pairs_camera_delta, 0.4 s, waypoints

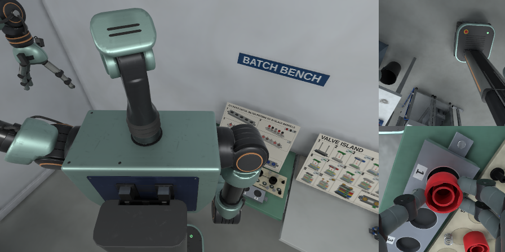R 137 250 1153, 2 66 75, -3 -75 66, 31, tips 0 -24 145, 12 24 146, -12 24 146. L -486 -144 705, -1 67 75, 100 1 0, 126, tips 0 75 145, 12 -74 147, -12 -74 147. Base. Camera 1882, 1 -66 -75

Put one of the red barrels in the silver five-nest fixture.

R: position x=-5 y=+5 z=+6 rotation rx=+0.8 ry=+3.0 rz=-2.6 grip=-15 thumb thumb_x=+0 thumb_y=+16 thumb_z=-6 index index_x=+0 index_y=-13 index_z=-4 middle middle_x=+0 middle_y=-13 middle_z=-3 | L: position x=-1 y=+0 z=+0 rotation rx=+0.1 ry=+0.0 rz=+0.0 | base forward=+0 left=+0 turn_left=+0.0
